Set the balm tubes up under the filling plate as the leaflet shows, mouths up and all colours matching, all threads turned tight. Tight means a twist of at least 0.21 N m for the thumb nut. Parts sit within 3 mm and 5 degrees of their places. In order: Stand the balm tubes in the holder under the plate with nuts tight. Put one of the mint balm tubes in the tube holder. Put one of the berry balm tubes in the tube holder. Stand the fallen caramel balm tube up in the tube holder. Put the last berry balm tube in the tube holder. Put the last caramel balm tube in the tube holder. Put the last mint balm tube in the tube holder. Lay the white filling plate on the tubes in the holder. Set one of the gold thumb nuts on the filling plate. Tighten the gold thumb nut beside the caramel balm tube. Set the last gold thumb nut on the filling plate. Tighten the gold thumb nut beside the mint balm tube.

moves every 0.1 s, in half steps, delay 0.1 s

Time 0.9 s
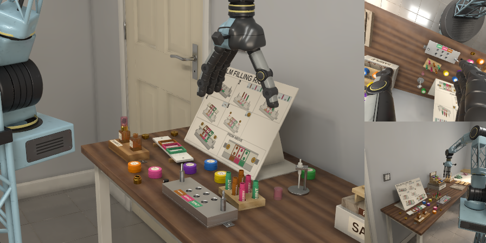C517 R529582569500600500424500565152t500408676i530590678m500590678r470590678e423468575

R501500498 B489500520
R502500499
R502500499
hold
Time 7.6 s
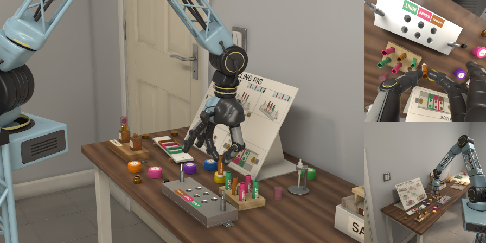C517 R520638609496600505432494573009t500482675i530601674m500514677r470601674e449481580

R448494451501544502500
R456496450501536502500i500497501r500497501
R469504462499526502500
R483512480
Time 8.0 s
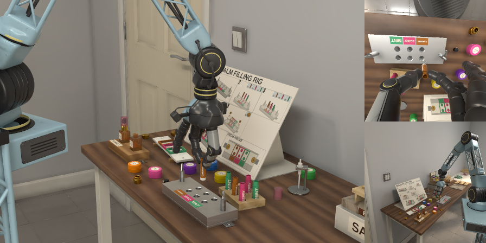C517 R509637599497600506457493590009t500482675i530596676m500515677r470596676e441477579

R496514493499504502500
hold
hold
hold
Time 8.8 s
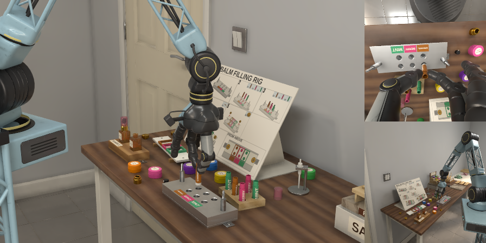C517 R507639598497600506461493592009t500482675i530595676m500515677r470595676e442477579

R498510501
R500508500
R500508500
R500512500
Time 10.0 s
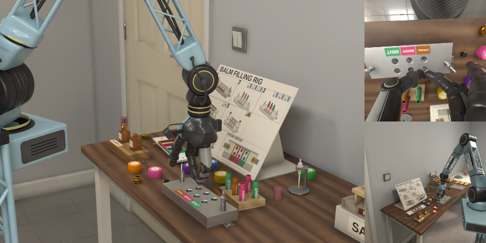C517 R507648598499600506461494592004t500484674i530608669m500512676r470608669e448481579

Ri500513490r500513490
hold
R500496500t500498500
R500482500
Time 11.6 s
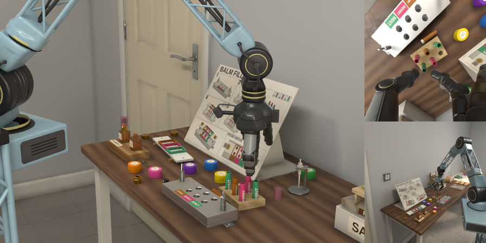C517 R543636588501600507529493596027t500474676i530625657m500524678r470625657e457487582

R507524498
R500514500
hold
hold
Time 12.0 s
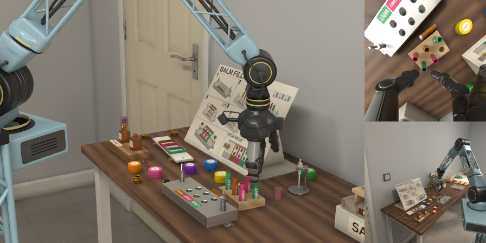C517 R545640588502600507532493595027t500474676i530625657m500524678r470625657e461490582

hold
R500500500
hold
R500502500
R500508500
R500518500500502500500
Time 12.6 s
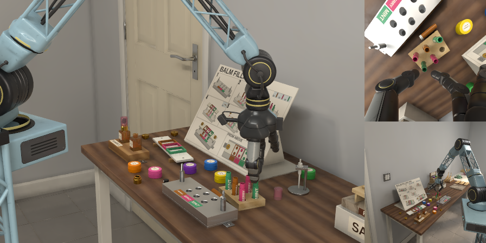C517 R545641588503600507531493595027t500474676i530625657m500524678r470625657e461490582

R498526499
R498528499
R500522500
R500516500t500502500m500499500
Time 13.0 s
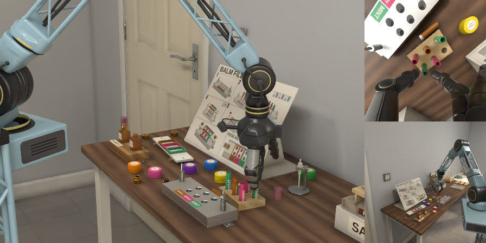C517 R545646588502600507532493594027t500474676i530625657m500524678r470625657e464493581

R500510500t500505500m500495500
Rm500492500
Rt500505500m500495500
Rt500505500m500495500
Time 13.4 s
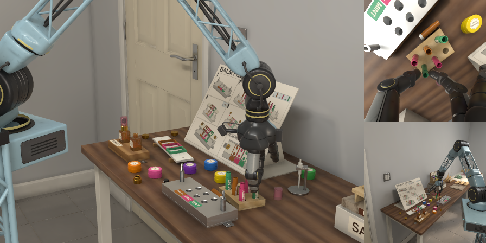C517 R546648588503600507532493594016t500478676i530625657m500518678r470625657e465494581

Rt500505500m500496500
Rt500501499m500497499
Rt500504498i500498502m500492497r500498502
Rt500508497i500494506m500487495r500494506
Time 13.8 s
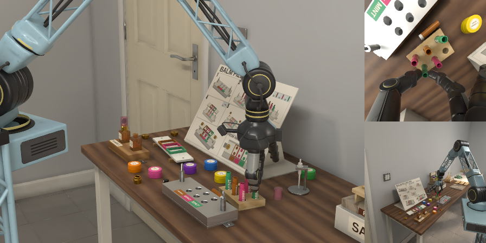C517 R545648588503600507532493594011t500481675i530624657m500515678r470624657e465494581

R500498500t500509497i500491507m500487495r500491507
R500486500t500509497i500492506m500487495r500492506
R498472499t500509497i500492506r500492506
R499462498500496500500i500492505r500492505
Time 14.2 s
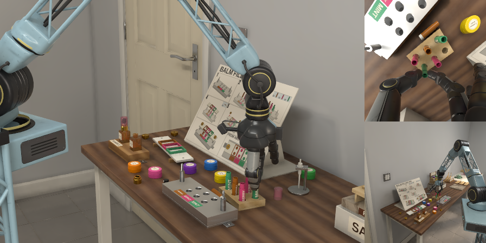C517 R545645588503600507532493594009t500482675i530614665m500514677r470614665e464492581

R498462491500490500500i500492505r500492505
R494474477499476502500i500492505r500492505
R485488464500466500500i500492505r500492505
R464492452500474500500i500492505r500492505
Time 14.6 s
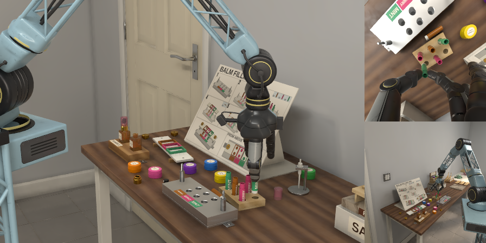C517 R544639585501600507520493598008t500482675i530605671m500514677r470605671e461490579

R440490449i500493504r500493504
R417490476
R408492507
R415496519
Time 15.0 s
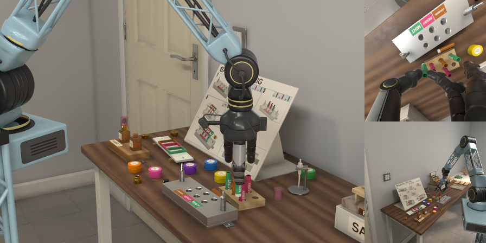C517 R530638577501600507512493599008t500482675i530598675m500514677r470598675e452485574

R433498516
R460508507
R482514503
R493512502
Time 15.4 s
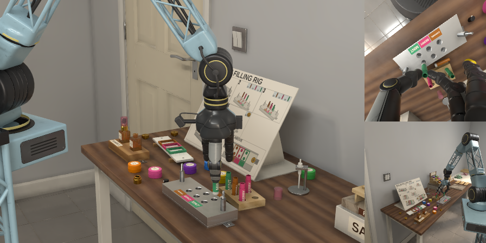C517 R518638580501600507512493599008t500482675i530597676m500514677r470597676e444479576

hold
hold
hold
hold
R500504500498500499500
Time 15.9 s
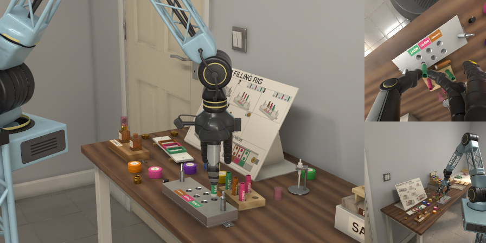C517 R517639580501600507512493599008t500482675i530597676m500514677r470597676e445479576

R500508500
R500510500
R501508498
R500508500
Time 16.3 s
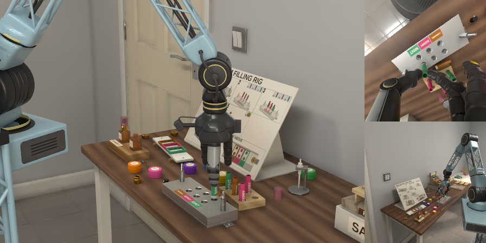C517 R517641580501600506512494599008t500482675i530597676m500514677r470597676e446480576

R500510500
R500516500
R500520500
R500522500
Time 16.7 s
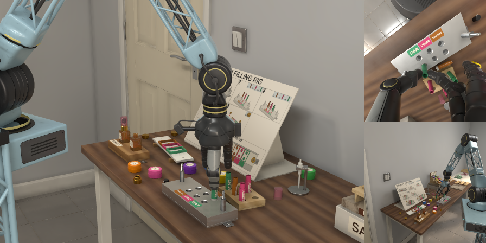C517 R518644580501600506512494599008t500482675i530597676m500514677r470597676e449482576

R500520500t500507497m500490496
R500514500t500502499m500497499
Rt500499500m500501500
Rr500496502
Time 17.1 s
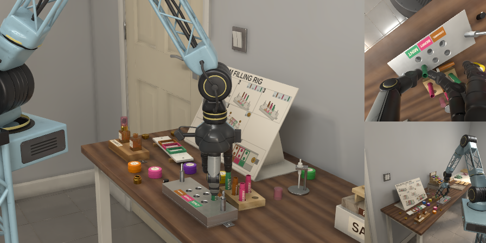C517 R518647580502600507512493599010t500482675i530597676m500515678r470602673e450483574

Rt500499500
Rt500499500m500501500
Rt500497500m500503500r500495503
R499504502t500492500i500509495m500508500r500504498
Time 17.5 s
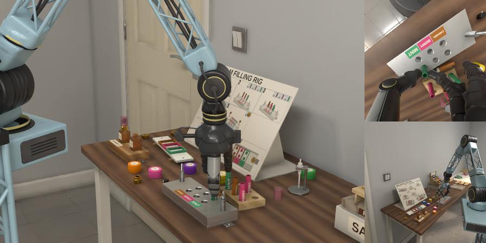C517 R518647580502600508512492599013t500480676i530597676m500516678r470602673e450483574

Rt500494500i500516491r500511493
Ri500516490r500512492
Ri500512491r500512492
Ri500506495r500514489
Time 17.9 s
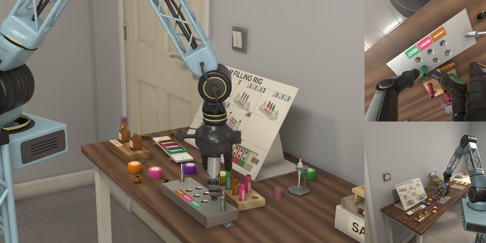C517 R518648580501600507512493599026t500474676i530613667m500524678r470613666e451483575

Ri500507494r500509492
R500500500
Ri500506495r500502498
hold
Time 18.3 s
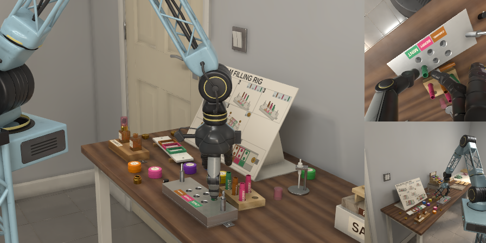C517 R518648580501600506512494599027t500474676i530614666m500524678r470623658e451483575

hold
Ri500506495
hold
hold
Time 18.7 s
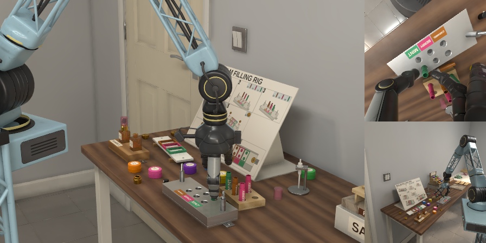C517 R518648580501600506512494599027t500474676i530616665m500524678r470625657e451483576

Ri500505496
Ri500505496
Ri500505496
Ri500505495
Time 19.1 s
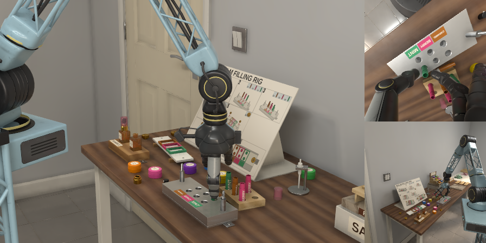C517 R518648580501600506512494599027t500474676i530620661m500524678r470625657e451483576

R500498500
R500482500i500504496
R501464502500498500500i500503497
R524456517500492500500i500503497
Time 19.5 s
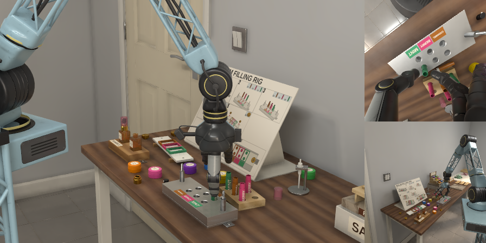C517 R518644581501600506511494599027t500474676i530620661m500524678r470625657e448481576

R554462537500486500500
R578470554500482500500i500503497
R588474563502478501500i500503497
R579488558502480501500i500506494
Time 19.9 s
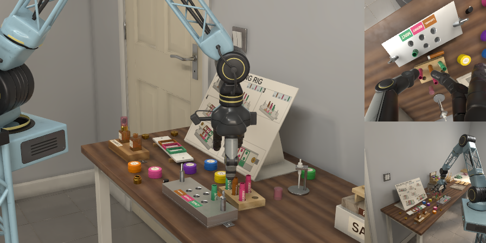C517 R533636591500600507498493600027t500474676i530618663m500524678r470625657e453484579

R562506543500484500500
R536518525500490500500
R514524510
R502518501
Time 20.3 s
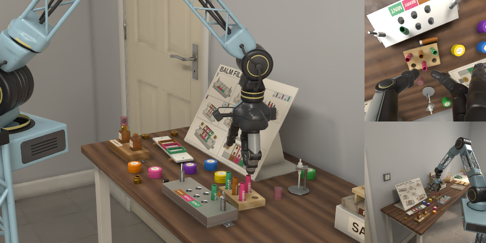C517 R542639597499600506490493599027t500474676i530619662m500524678r470625657e459489581

hold
hold
hold
hold
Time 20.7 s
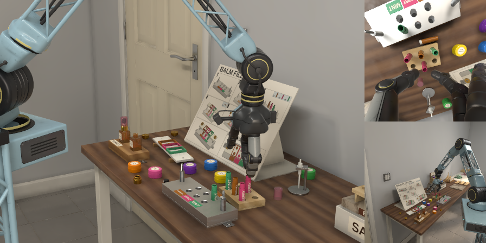C517 R542640597499600507491493599027t500474676i530619662m500524678r470625657e461490581

R499508502
R499518502
R499526502
R498528499
R498524499
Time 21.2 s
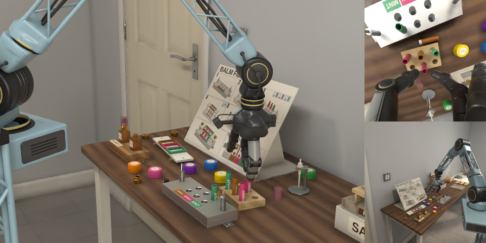C517 R542644597499600507491493599027t500474676i530619662m500524678r470625657e463492581

R500516500t500501500m500499500
R500508500t500505500m500495500
R500504500t500508500m500492500
Rt500504500m500495500
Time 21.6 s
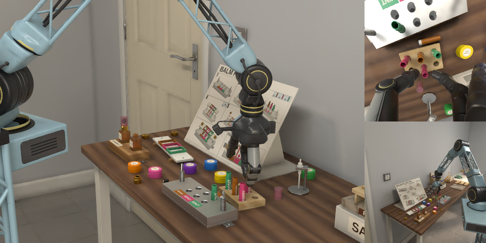C517 R542648597499600507491493599022t500476676i530619662m500521678r470625657e465494581

Rt500504500m500495500
Rt500500501m500499500
Rt500503499i500505496m500495498r500498502
Rt500507498i500501499m500489496r500493506
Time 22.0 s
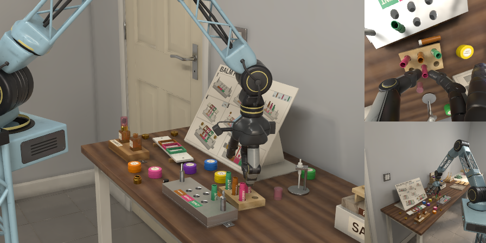C517 R542648597499600507491493599013t500480676i530619662m500517678r470625657e465494581

Rt500510496i500496503m500485494r500493506
R500496500i500493506m500487495r500492506
R500482500i500494504r500492506
R498464499t500509497i500496503r500492506
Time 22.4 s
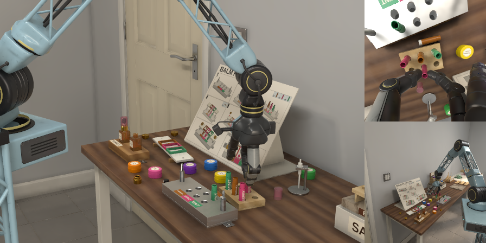C517 R542647597499600507491493599009t500482675i530613667m500514677r470616664e464493581

R498442499i500496503r500492505
R496426499500502500500i500495503r500492505
R478416496500508500500i500498501r500492505
R455416489500518500500i500499500r500492505
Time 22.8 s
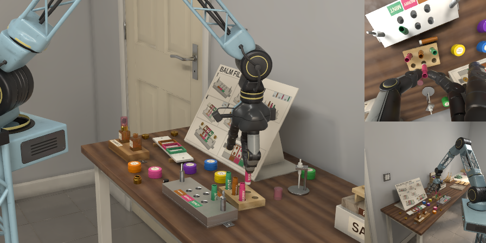C517 R541636597500600507491493599009t500482675i530608670m500514677r470607670e458488581

R419444476500532500500i500497502r500493504
R393480469502544501500i500495503r500496502
R389512467502546501500
R406530472499540502500r500498501
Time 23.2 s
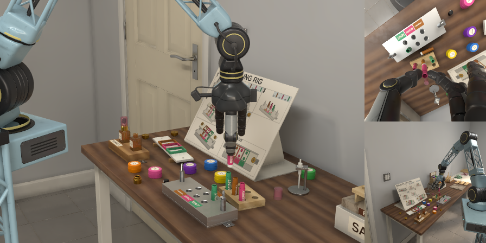C517 R522625592502600507518493598009t500482675i530604673m500514677r470599675e437474583

R446550486499524502500
R482564497i500498501
R498556499
R500538500
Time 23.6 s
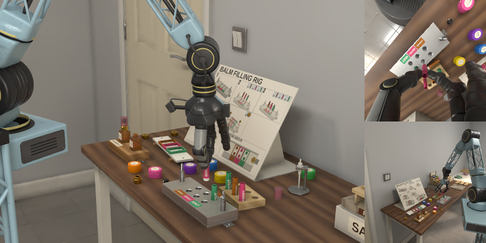C517 R512636589503600507532493594009t500482675i530602674m500514677r470597676e440476583

R498518499
hold
Ri500498501r500499500
hold
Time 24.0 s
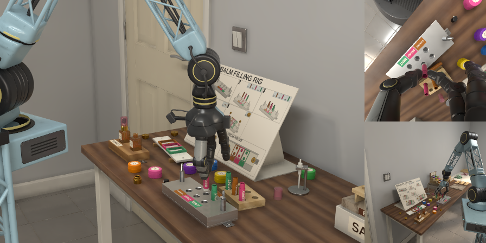C517 R512639589503600507532493594009t500482675i530600674m500514677r470596676e442477583

hold
Rr500498500
hold
R502504501498500501500
R502508501493500502500
R501508502
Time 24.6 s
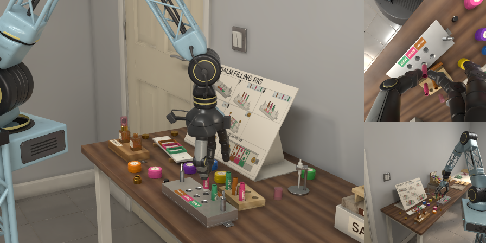C517 R513640589502600505532494595009t500482675i530599675m500514677r470594676e443477583

R499506502
R499508498
R500514500
R499518502
